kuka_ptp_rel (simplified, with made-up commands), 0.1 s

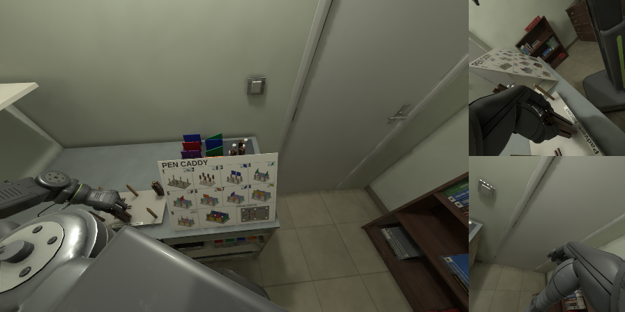R joints -23 134 45 93 111 -68 35, 525 -264 563, 0 0 -100, 100 0 0, 81, tips 13 -10 103, 18 89 104, 3 90 105, -11 90 102, -24 88 86. L joints 85 121 -124 97 133 -59 -113, 164 518 110, 0 0 -100, -47 88 0, 19, tips 13 -22 105, 20 -53 105, 5 -53 105, -8 -36 47, -18 -35 43. Torso joints 930. Base. Head 23 49. Camera 124 32 678, 61 26 -75, 39 -92 0

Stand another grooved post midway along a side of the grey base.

L: PTP_REL {A1 0.13, A2 -0.08, A3 -0.26, A4 -0.15, A5 0.07, A6 0.07, A7 -0.16}
L: GRIP(3.9)
